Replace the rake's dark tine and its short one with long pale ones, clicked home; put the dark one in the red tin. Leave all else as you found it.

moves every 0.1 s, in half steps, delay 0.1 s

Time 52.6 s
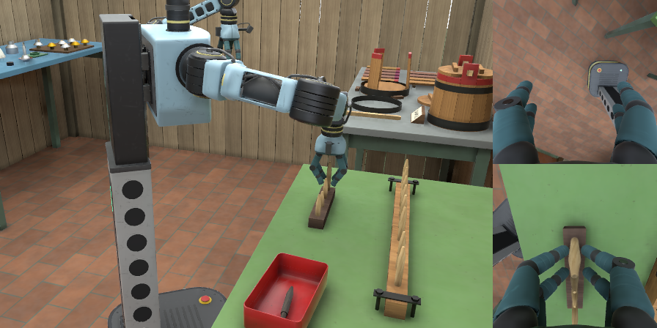C522 R563640572500600500595500469013t518486631i519515631m481519631r481485631e539565501 L489582706500600500530500405112t519566631i519434631m481434631r481566631e421561714

Rt500500501i500499500m500495500
Rt500501500i500498499m500498499r500502499
Rt500504498i500493497m500495497r500506497
Rt500507496i500488495m500491496r500511495
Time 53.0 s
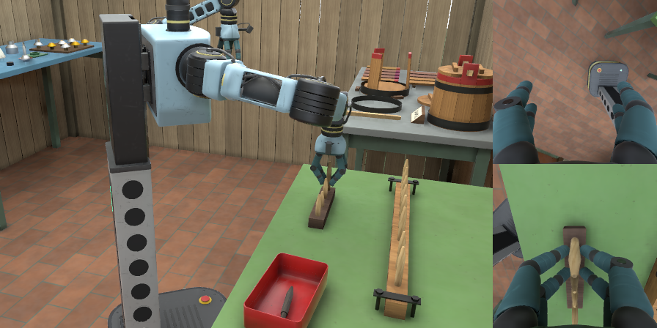C522 R563640572500600500595500469012t518486631i519514631m481514631r481487631e539565501 L489582706500600500530500405112t519566631i519434631m481434631r481566631e421561714

R498492499t500508497i500487495m500489496r500512496e502490501
R498476499i500487495r500508497
R498452499
R498428496
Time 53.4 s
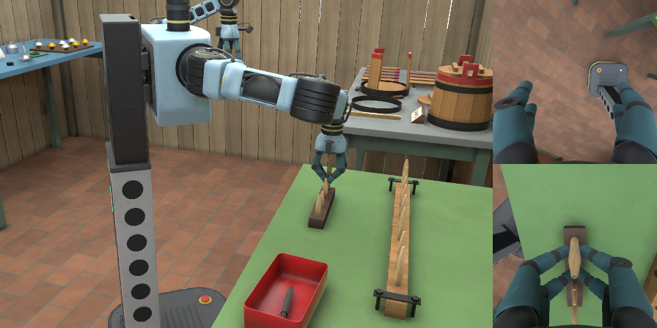C522 R563638572500600500595500469009t518487630i519512631m481508628r481495628e539564501 L489582705500600500530500405112t519566631i519434631m481434631r481566631e421561714

R499402497
R499378497
R502368485
R509372461
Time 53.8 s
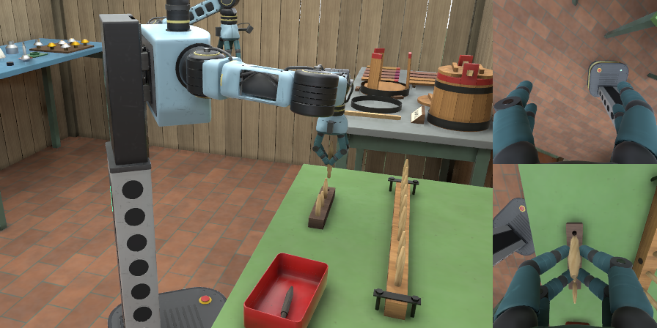C522 R563622571500600501595500469009t518487631i519512631m481508628r481495628e538560499 L489582705500600500530500405112t519566631i519434631m481434631r481566631e421561714

R519398428e465466456
R530434395
R537468371
R540488358
